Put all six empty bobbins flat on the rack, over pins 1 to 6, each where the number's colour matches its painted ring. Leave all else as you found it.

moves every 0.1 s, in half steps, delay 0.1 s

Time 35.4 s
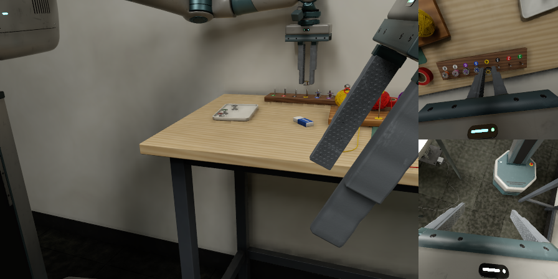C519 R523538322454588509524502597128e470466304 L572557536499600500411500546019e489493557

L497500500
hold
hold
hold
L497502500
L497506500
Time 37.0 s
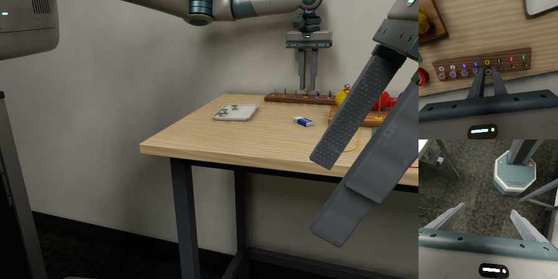C519 R523538322454588509524502597128e470466304 L572562536499600500411500545019e489495556

L497512500
L497510500
L497508500
L499506498
L499504498
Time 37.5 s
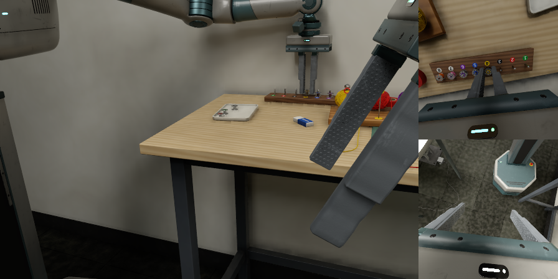C519 R523538322454588509524502597128e470466304 L572565536499600500411500545019e489496556

hold
hold
hold
L497498500500500500510
L497498500500500500504
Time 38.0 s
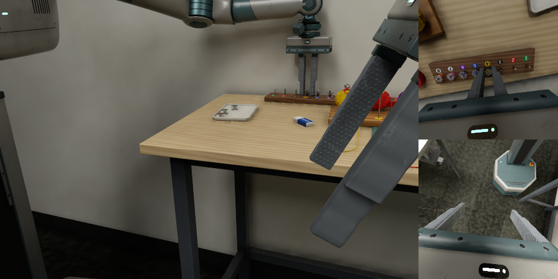C519 R523538322454588509524502597128e470466304 L572565536499600500411500545029e489496556

hold
hold
L497494500
L497478500
L493460498
L477444493
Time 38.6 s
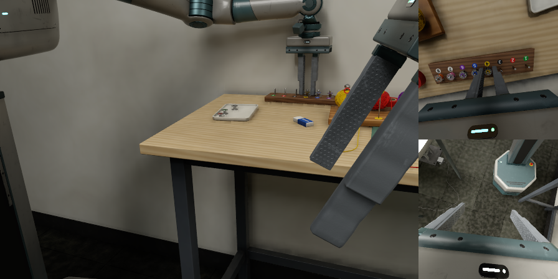C519 R523538322454588509524502597128e470466304 L572564536499600500411500545023e489495556

L453438486502500499503e477482536
L422448478e459484555
L394464469500500500500
L375482463
L367492459
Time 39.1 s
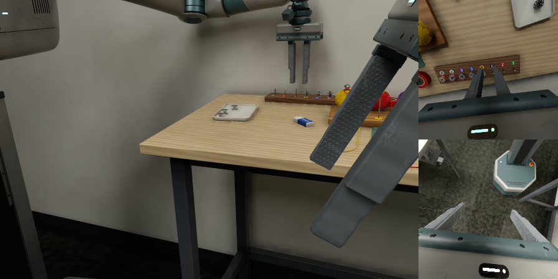C519 R523538322454588510524502597128e470466304 L560554532501600501411500545026e480492568

L364498459
L364498459
L364500459
L365504461
L374514462
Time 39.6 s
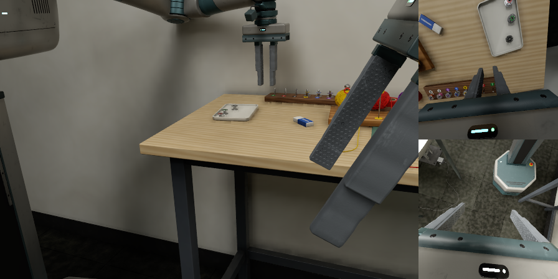C519 R523538322454588509524502597128e470467304 L534554524501600501411501545026e466492579

L387524466
L413536474
L440542481
L466540489
L483530495
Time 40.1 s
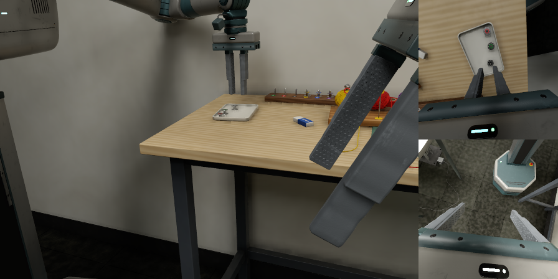C519 R523538322454588509524502597128e470467305 L515560519500600500411500545026e459493583

L493516498
hold
hold
hold
L497514500
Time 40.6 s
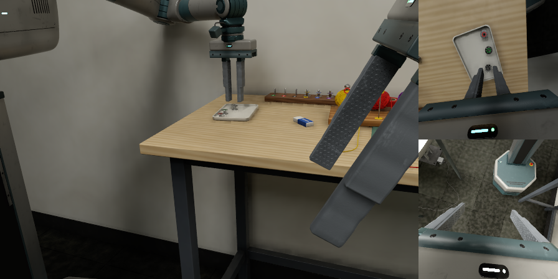C519 R523538322454588509524502597128e470467305 L514563519500600500411500545026e458493583

L497528500
L496534498
L497526500
hold
hold
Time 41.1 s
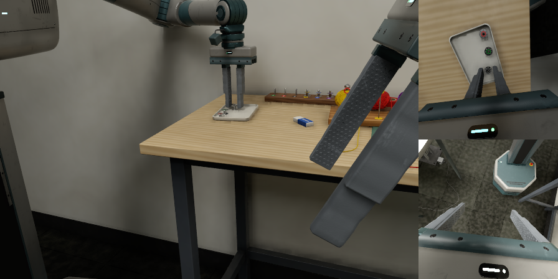C519 R523538322454588509524502597128e470467305 L514568519500600500411500545026e458495583

L499500498
L499498498500500500496
hold
L499498498500500500496
hold
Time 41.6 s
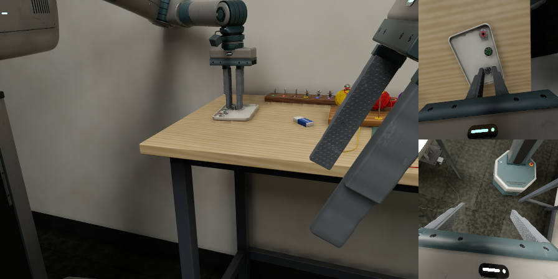C519 R523538322454588509524502597128e470467304 L514568518500600500411500545020e458495583

L497498500500500500496
hold
L497498500500500500496
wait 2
L500478500e507490499
L501458502e508478504
L512430506e512472503
L528418513
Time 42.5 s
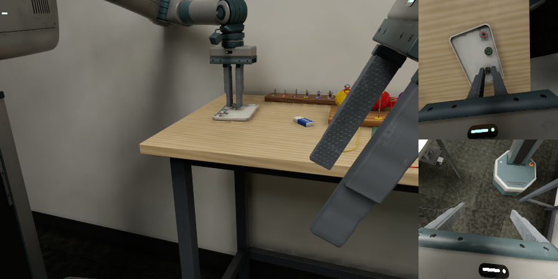C519 R523538322454588509524502597128e470467305 L514565519500600500411500545019e459493583

L564424526
L596442542
L621466550
L633484556
L637494558
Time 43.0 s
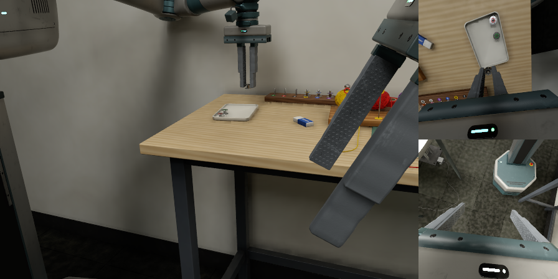C519 R524538322454588509524502597128e470466305 L533553526498600499411499545019e466491579

L634498558
L627502555
L615506550
L596516542
L573522532
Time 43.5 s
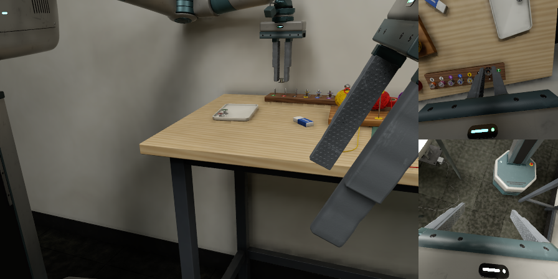C519 R524538322454588509524502597128e470466304 L558554537498600499411499545019e479492568

L546524520
L524522512
L509514505
hold
hold
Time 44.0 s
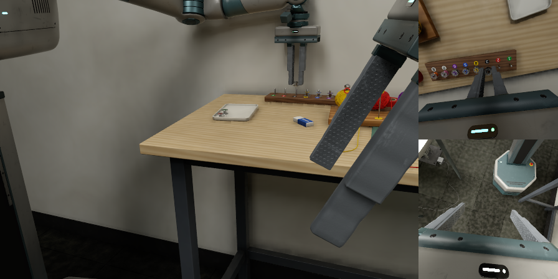C519 R523538322454588509524502597128e470466304 L564558540499600500411499545019e483494564

hold
L499502498
L499506498
L499508498
L499508498
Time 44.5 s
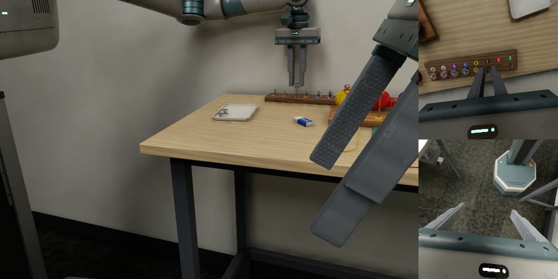C519 R523538322454588509524502597128e470466304 L564559540499600500411499545019e483494564

L497506500
L497506500
L497506500
L499506498
L499508498
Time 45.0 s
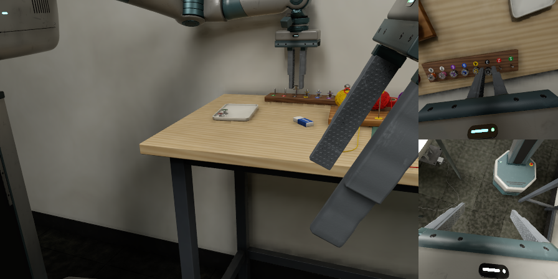C519 R523538322454588509524502597128e470466304 L564561540499600500411499545019e482495564

L499510498
L497512500
L497514500e502502496
L497512500
L497510500
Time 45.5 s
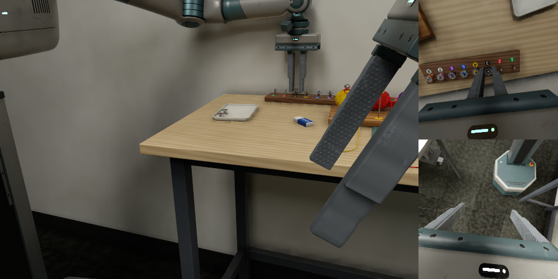C519 R523538322454588509524502597128e470466304 L564564540499600500411499545019e482495564

L499508498
hold
hold
L497500500
hold
hold
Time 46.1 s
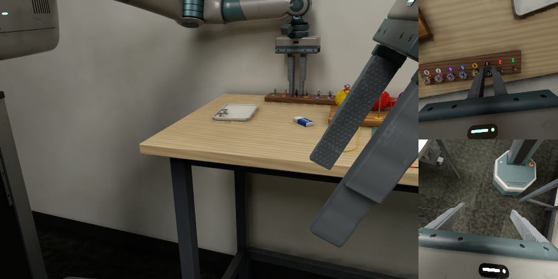C519 R523538322454588509524502597128e470466304 L565565540500600500411500545019e482496563

L497498500500500500510
L497498500500500500504
L499488498
L499472498
L488452491
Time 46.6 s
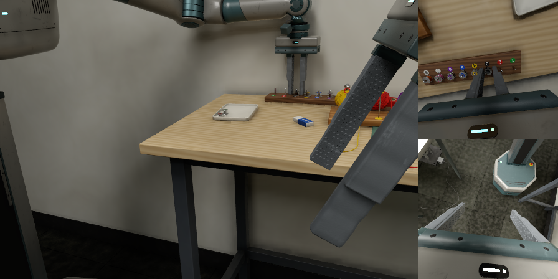C519 R524538322454588509524502597128e470467304 L564564540499600500411499545023e482495564

L470436481
L443438463500500500503
L416454444
L395474430500500500500
L384488423
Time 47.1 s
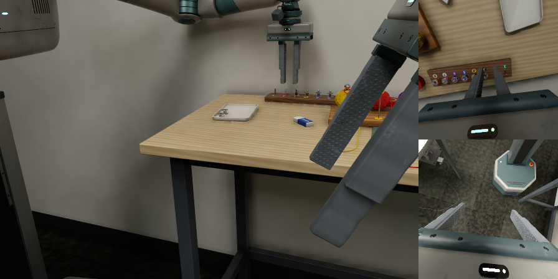C519 R523538322454588509524502597128e470466304 L554554532500600500411500545026e477493570

L380496421e459504532
L379498420e467502526
L376500419
L378500418
L378500418
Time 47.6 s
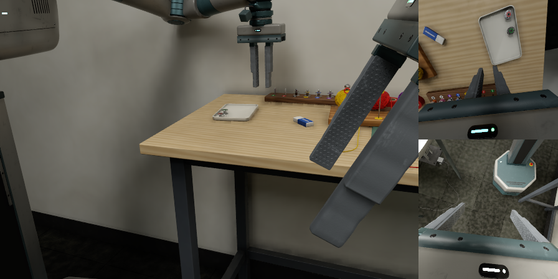C519 R523538322454588509524502597128e470467304 L530554516501600501411501545026e469494576

L378502418
L384508423
L392518430
L410530441
L433542456
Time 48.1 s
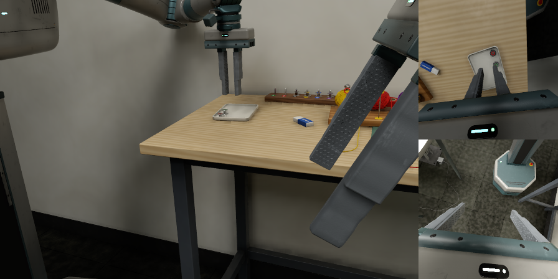C519 R523538321454588509524502597128e470467304 L508556502501600501411500545026e467498576

L458542472
L476536486
L489524493
hold
hold
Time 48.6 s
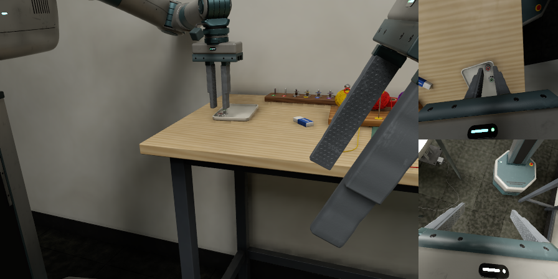C519 R523538322454588509524502597128e470467305 L503563498500600500411500545026e466502575

hold
hold
L497510500
L497520500
L497524500
L498520501
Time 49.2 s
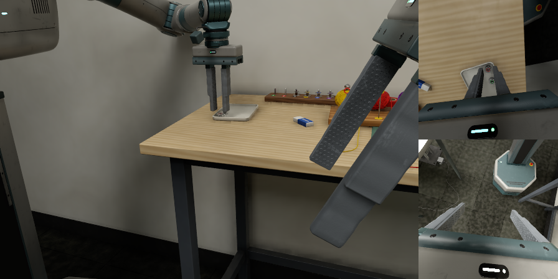C519 R523538322454588509524502597128e470467304 L503565498500600500411500545026e466503574

L498512501
hold
hold
L497498500500500500496
hold
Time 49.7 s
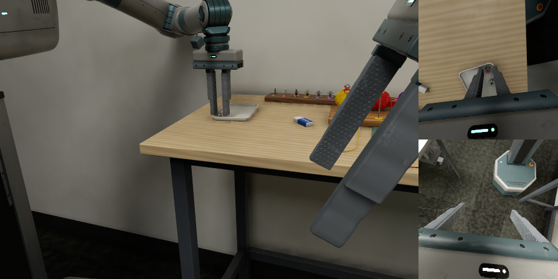C519 R523538321454588509524502597128e470467304 L503567498500600500411500545022e465504574

L497498500500500500496
hold
L499498498500500500496
hold
L499498498500500500496
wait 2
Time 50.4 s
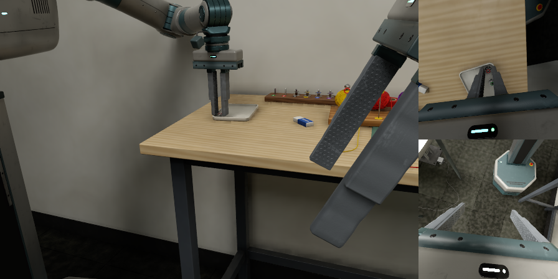C519 R523538321454588509524502597128e470467304 L503567498500600500411500545019e466504574

L498482501
L500462503
L506436508
L518420516
L542424538
L568440561
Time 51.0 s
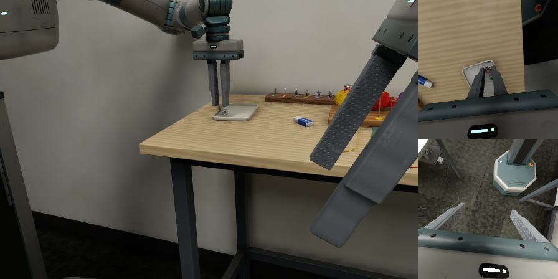C519 R523538321454588509524502597128e470467304 L504557499500600500411500545019e467499575

L588462576
L597480584
L602490588e502474509
L603496590
L603498590
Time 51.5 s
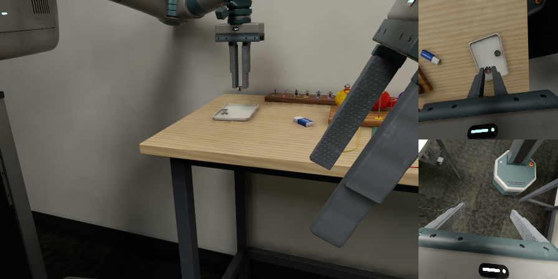C519 R523538322454588509524502597128e470467304 L525551517499600500411499545019e467492578

L603500590
L603500590
L602500588
L595504583
L586508575
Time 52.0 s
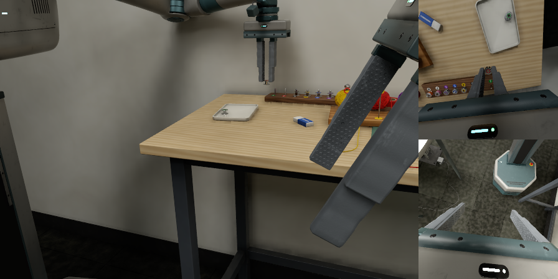C519 R523538322454588509524502597128e470466304 L544551533499600499411499545019e471491575

L570516560
L554522547
L533524530
L518522516
hold
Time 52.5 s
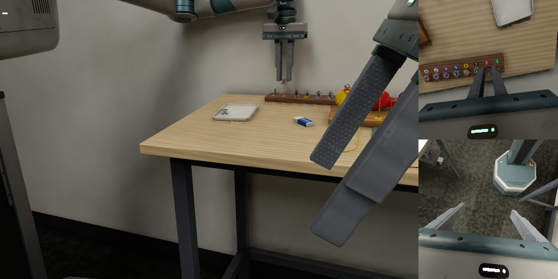C519 R524538322454588509524502597128e470466304 L556555543499600500411499545019e476492571

L500506500
hold
hold
hold
L499500498
L499504498
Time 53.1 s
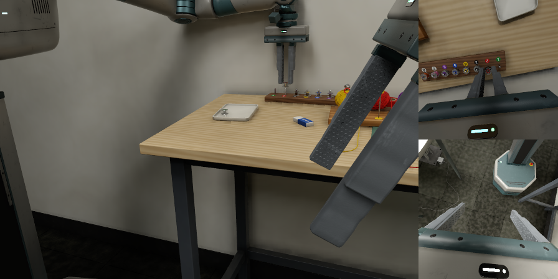C519 R523538322454588509524502597128e470466304 L557557544500600500411500545019e476493571

L499506498
L497508500
L497506500
L497506500
L497506500
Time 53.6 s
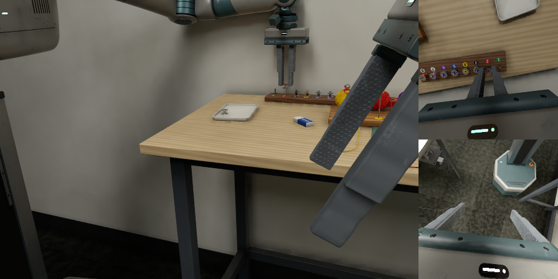C519 R523538322454588509524502597128e470466304 L557559544499600500411499545019e476493571

L499508498
L499510498
L499510498
L497512500
L497512500
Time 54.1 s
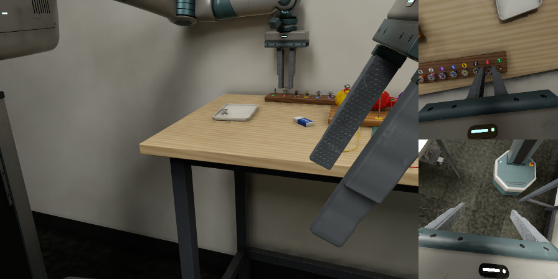C519 R523538322454588509524502597128e470466304 L557561544499600500411499545019e476494570

L497512500
L497510500
L497508500
L499506498
hold
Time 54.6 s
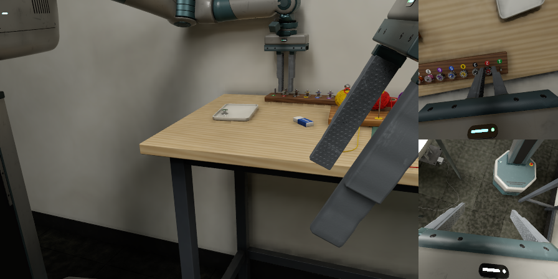C519 R523538322454588509524502597128e470466304 L557564544499600500411499545019e476495570

hold
hold
L497498500499500498510
L497498500500500500504
L497490500
L497472500
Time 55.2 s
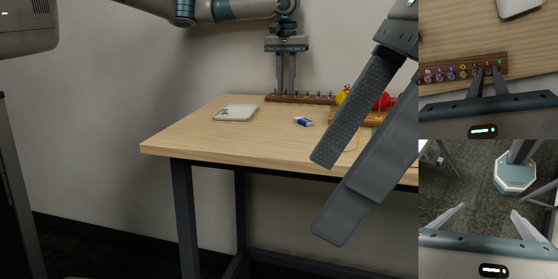C519 R523538322454588509524502597128e470467304 L557563544499600500411499545023e476495570

L488454491
L468442479e491476517
L442446459500500500503
L416462441
L396478429
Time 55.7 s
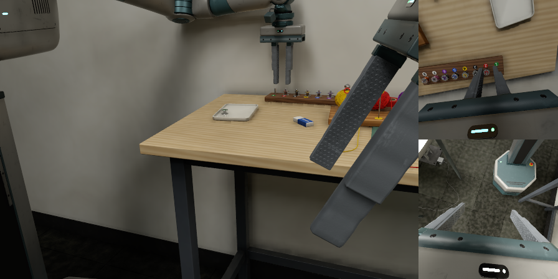C519 R523538322454588509524502597128e470467304 L550555539500600500411500545026e472491575

L386490422
L383496419
L385498417
L383500416
L383500419
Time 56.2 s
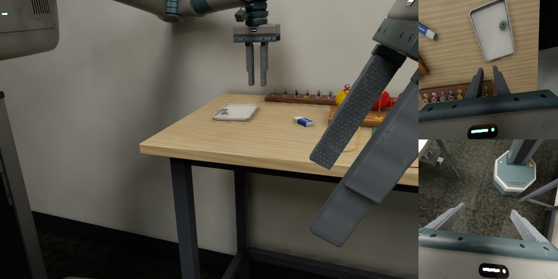C519 R523538322454588509524502597128e470467304 L528554523500600501411500545026e465492580

L387508421498500501500
L396518429
L413532441
L436542456
L461542472
